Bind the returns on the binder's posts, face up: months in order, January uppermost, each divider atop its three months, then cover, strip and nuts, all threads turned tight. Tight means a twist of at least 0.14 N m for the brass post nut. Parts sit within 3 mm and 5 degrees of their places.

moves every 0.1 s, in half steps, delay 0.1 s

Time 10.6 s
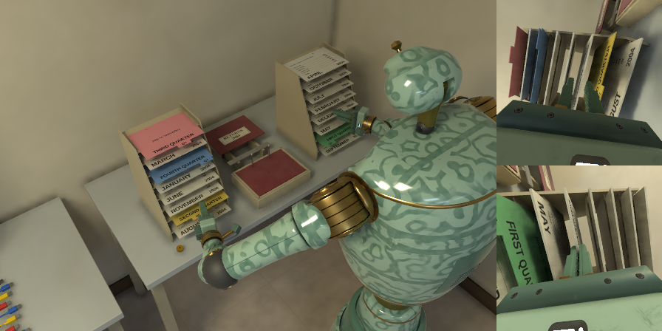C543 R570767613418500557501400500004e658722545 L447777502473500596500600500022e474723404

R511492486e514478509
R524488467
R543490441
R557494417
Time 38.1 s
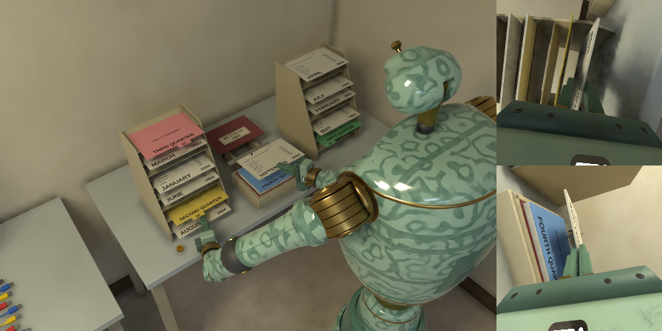C543 R513779552418511556493401509003e621739530 L445799505473507596504600494022e483734421

hold
R500510500 L502494500505500503500
R500522498 L502488500509500506478
R502534498 L502490500509500504500
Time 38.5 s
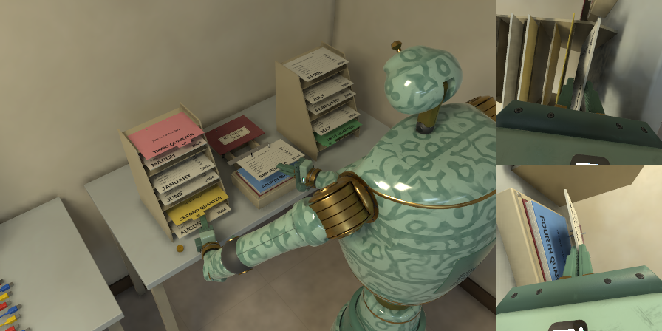C543 R513781552418511556493401510003e621739530 L445798505473505596503600496022e483734421

R502540500
R502534498
R502522500500500500510
R500510500
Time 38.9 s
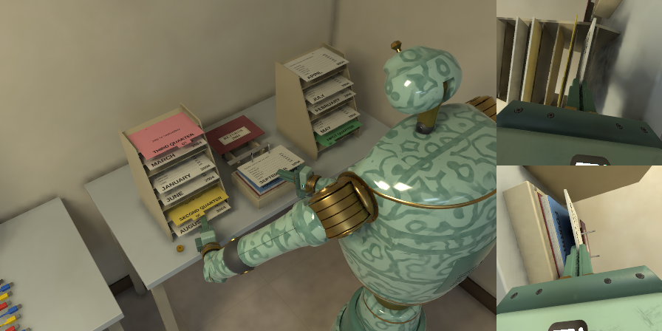C543 R513788552418511556493401509003e618741526 L445797505473502596502600498003e485735422

hold
hold
R504498497 L502498498
R511498486 L509498486
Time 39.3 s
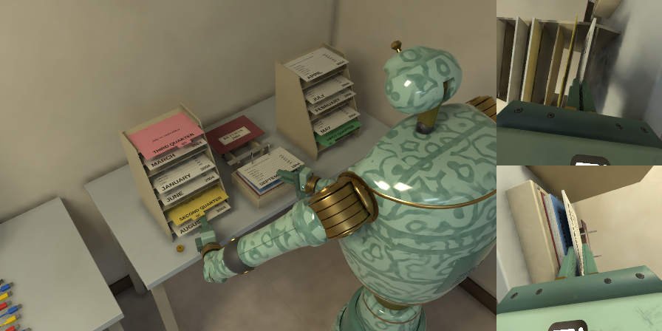C543 R513789552418511556493401509013e617742525 L445797505473502596502600498003e485735422

R521496473 L519498472
R540488464e541504510 L536496446
R557478468502500502500 L551494427e478480429
R564460506505500503500 L560496413500500502500e481480426
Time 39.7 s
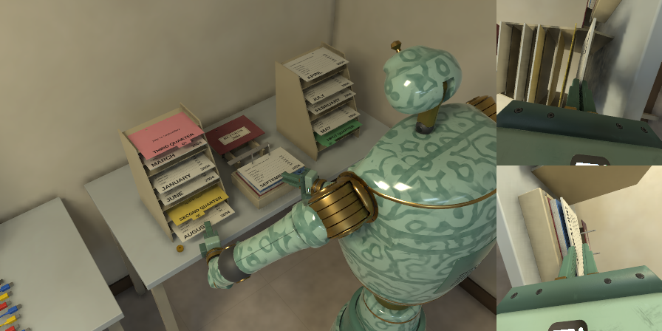C543 R518788546418511556493401510013e622743526 L451797497473502596502600498003e482733415

R564446545505500505509 L564496412
R561436570505500505500 L570494421
R559434574505500505500 L578488438
R559436574507500505500 L588482479
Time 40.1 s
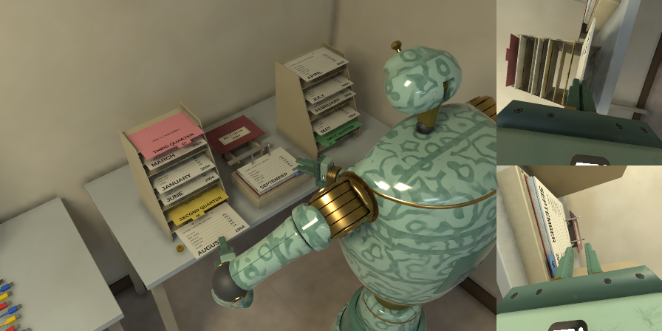C543 R532776555418508556495400506022e637738535 L464796480472502596501600498003e479729399

R562440576 L592474521
R562444578505500503500 L591470549
R562446579505500503500 L589468560e508516519
R562450579505500503500 L586466563e510520529
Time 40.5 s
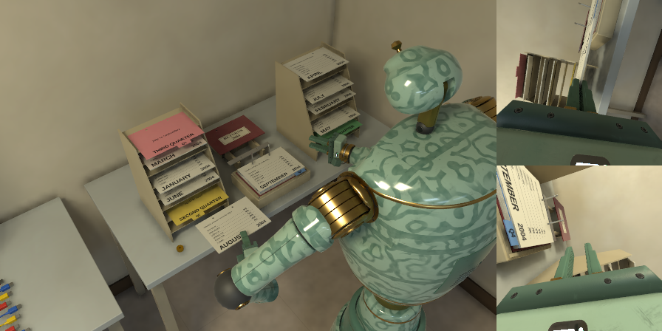C543 R543765569417504556497400503022e650727543 L481792484472502596501600498003e481730395

R563454581503500504500 L580464566
R563458583503500504500 L579462568
R563460583 L575460569500500498500
R564464585e536454509 L571458572
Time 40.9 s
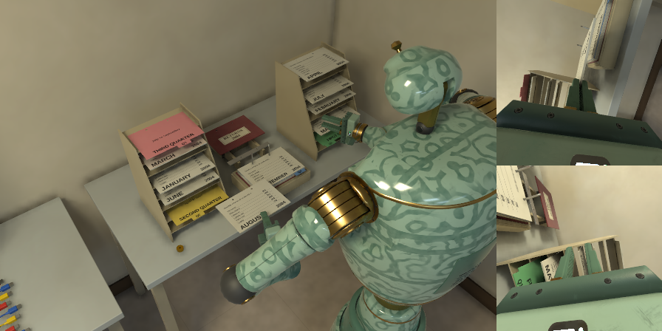C543 R557754588417501556500400501022e662717547 L500783500473502596501600498003e484735401

R561470582e530458506 L568456574
R555476573e521468504 L560456580500502500500
R546482560 L553460585498502498500
R531488543 L537466593495500497500e517510574
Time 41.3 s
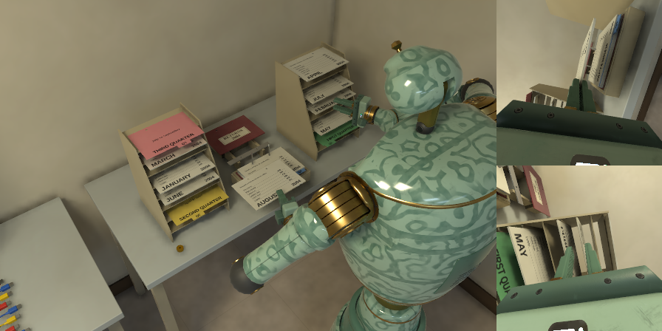C543 R569748605417500556500400500022e668708548 L513775516473503596502600498003e489740411

R520492527 L520474600495500497500e514500583
R509496513 L502480604495500495500
L491486600493502495500
L486490586493502495500
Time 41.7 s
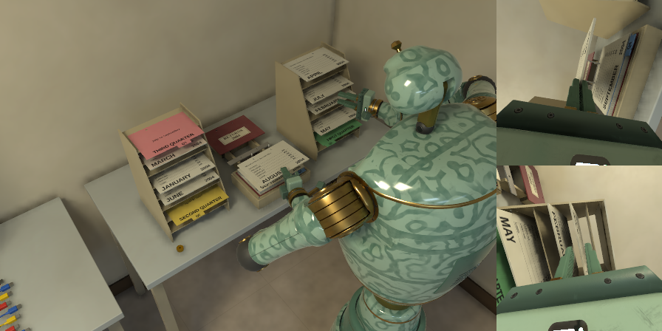C543 R573747610417500556500400501022e670706548 L516770538473507596505600494003e492741427

L487492570495500497500
L491494549497500496500
L493496528498500498500
L496498511
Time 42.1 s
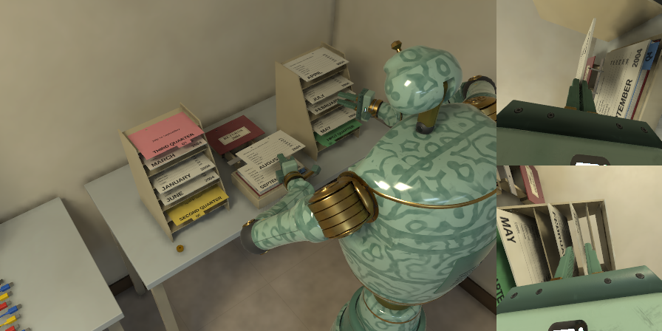C543 R573747610417500556500400501022e670706548 L514769551473511596507599491003e495738439

hold
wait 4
L498500498
R500498498
hold
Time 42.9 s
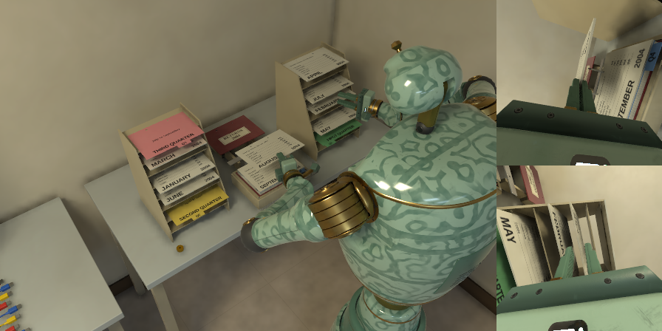C543 R573747610417500556500400500022e670706548 L513769552473511596507599490003e495738440

hold
hold
R490500512 L502508498
R481500526 L502520498
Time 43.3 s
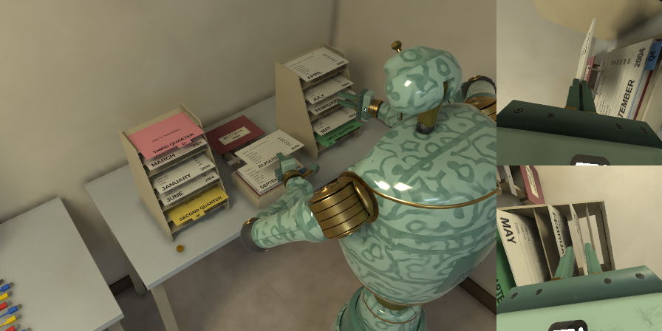C543 R573747610417500556500400501022e670706548 L513769552473511596507599490003e495738440

R471498538 L502530498
R468498543 L502534500
R472498536 L502534500500502500500
R482500524 L500530498
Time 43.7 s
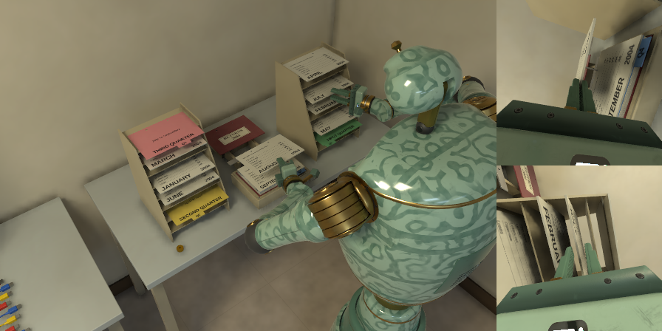C543 R566747618417500556500400501022e662708551 L513775552473511596507599490003e498740440

R492498512 L500522498
L500514498
L502506498
hold
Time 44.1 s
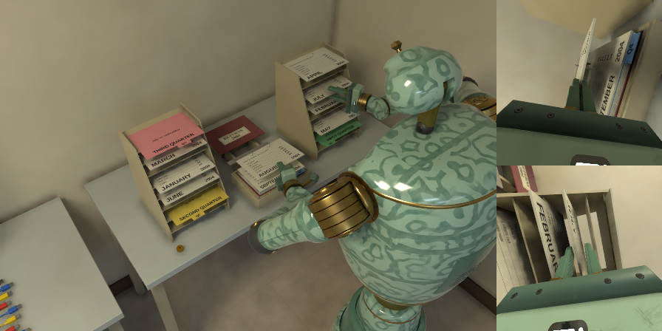C543 R565747620417500556500400501022e658708552 L513780552474512596507599490003e500741441

hold
R502500498502500500500 L500498500
hold
hold
R500498500500500500478 L500508500e504498507
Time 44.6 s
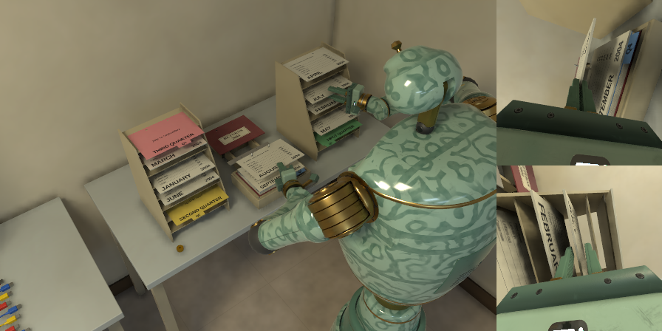C543 R565747620417500556500400500022e659708551 L513780551474512596507599490003e500741441

L500518500e508500511
R500494500 L502530500
R500490500 L500536498
R500490500 L500530498
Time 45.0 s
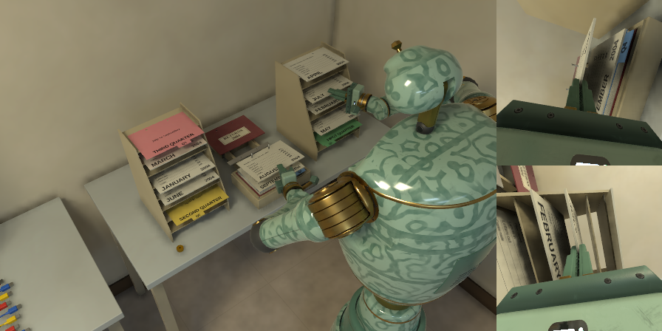C543 R565747620417500556500400500003e659708551 L513784552474511596507599490003e502742442

L500520498500500500510
hold
hold
hold
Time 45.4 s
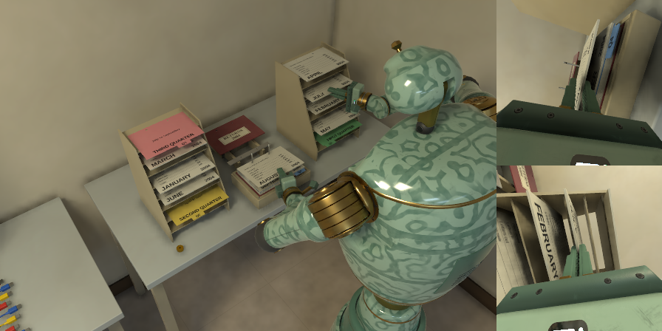C543 R565746620417500556500400500003e659708552 L513789552474511596507599490013e504743443

R501498496 L502500498
R509498486 L509500486
R521498471 L519498472
R538496446 L521488451
R550494425 L512474438502500502500
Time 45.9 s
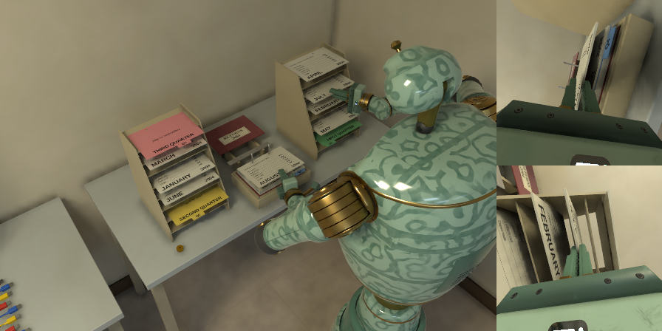C543 R567746617417501556500400500003e662707551 L515789549474512596507599490013e504744441

R560494413 L479450445505500503500e447488449
R560494409 L444430464507498503509e433470458
R551496406 L422422477507500503500
R533496406e542480477 L420420479505500505500
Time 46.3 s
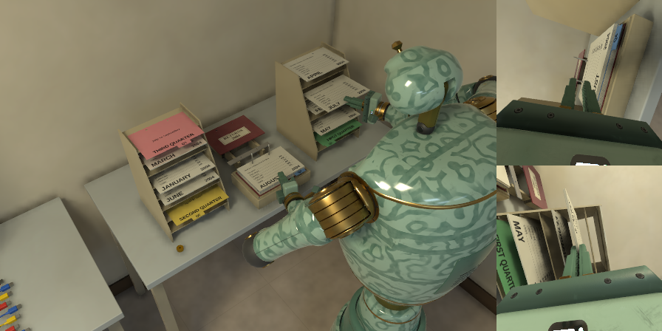C543 R579745601418501557499400500003e678704545 L512779538473509596506599492023e494741430

R489496412 L418418477505500505500
R443496426500500502500 L420420477507500505500
R410500436 L418424477
R403500442 L416426478505500503500
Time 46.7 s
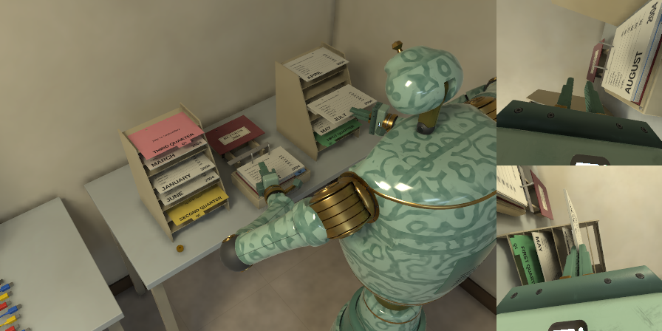C543 R578745583418500557500400500003e681704542 L495763533473505596503600495022e481731421

R403498444 L414430476505500503500
R405498443e426544517 L412434477505500503500
R406498445e419542514 L410438477
R406500445e416542508 L408442475502500502500
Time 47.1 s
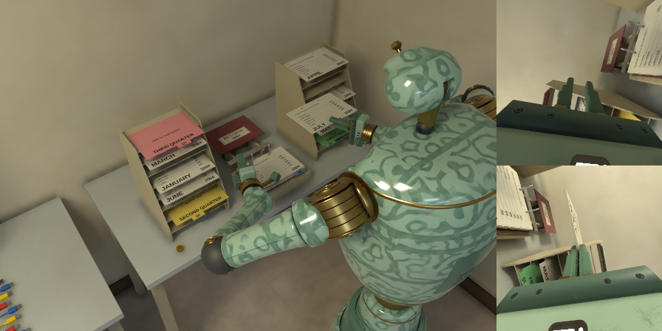C543 R558746571418500557500400500003e667714546 L477748528473502596501600498022e472720412

R406504445500498500500 L404446476502500502500
R406510447 L402450476502500502500
R408526455498498498500 L402454476e486460472
R411542460495500497500 L404462476502500502500e489466476
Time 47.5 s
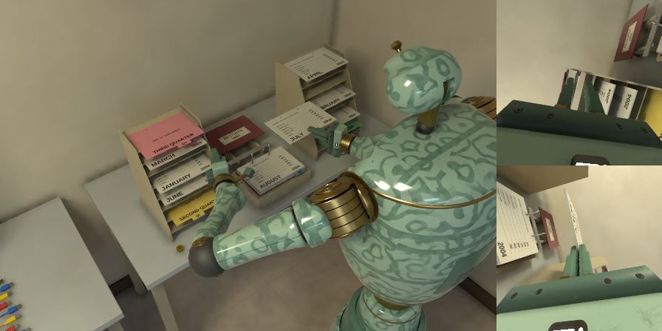C543 R538747560417500556500400500003e649723546 L457737523473501596500600500022e468710404

R417556469493500493500 L415468480
R426566476491500494500 L429474483
R440566485491500494500 L451482487
R455560490493500493500 L472490491
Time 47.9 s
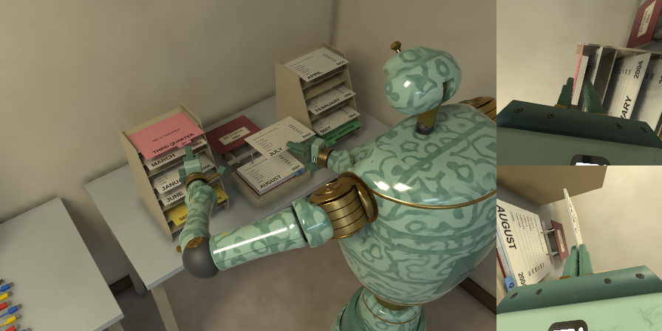C543 R519758554418506556496400505003e631731541 L439730519473500596500600500022e466705400

R471542496495498495500 L487494496
R485526497 L496496499
R494510499498500498500
hold
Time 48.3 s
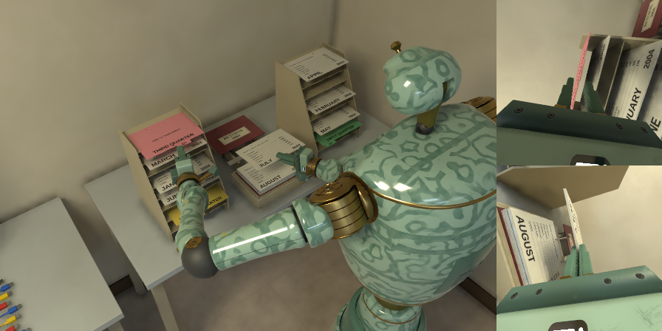C543 R512767552417511555493401509003e623734537 L435729518473500596500600500022e466704399

hold
hold
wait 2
R502500500 L502498500
hold
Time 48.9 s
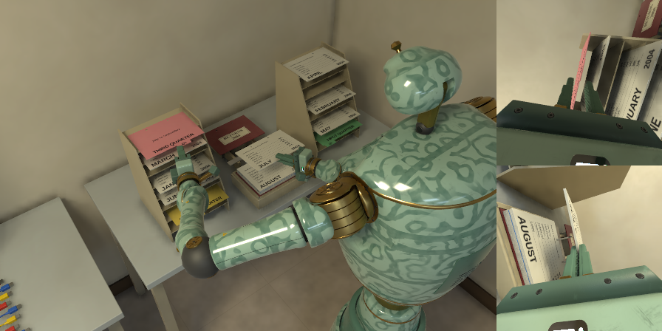C543 R512768552418512556492401510003e622734537 L435729518473500596500600500022e466704399

L502498502
R502498500 L502498500
hold
hold
R500508500 L492498514
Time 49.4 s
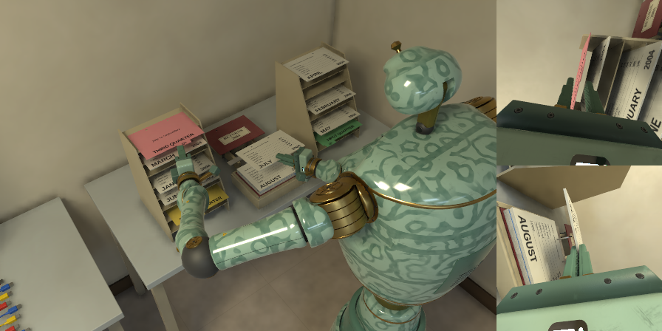C543 R512768552418512556492401510003e622734537 L435729518473500596500600500022e466704399

R500520500 L483498528
R500530500 L476498541
R502534500 L470500545
R502534500 L475500538
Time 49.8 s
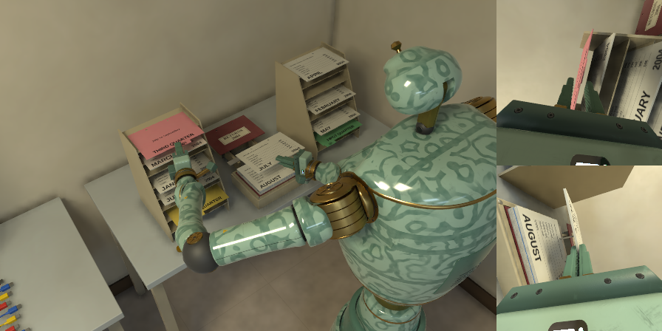C543 R512772552418512556493401510003e621735535 L432729523473500596500600500022e466705405

R502530500 L482498524
R502522500 L492498510
R502514498
R500506498
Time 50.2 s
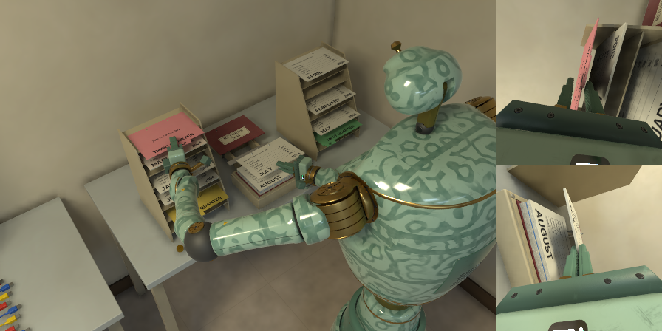C543 R512778552418512556493401510003e620737532 L428729529473500596500600500022e466706411

hold
hold
hold
R502506500 L500500500500500500478
R502516500 L500498500
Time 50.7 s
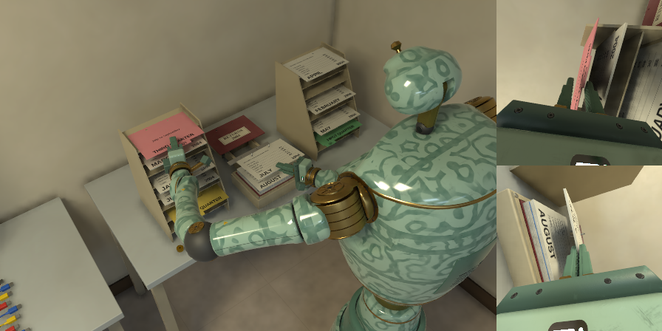C543 R512779552418512556492401510003e619738532 L428729529473500596500600500022e466706411

R502528498 L502494500
R500532498 L502490498
R500526498 L502492498
R502516500500500500510
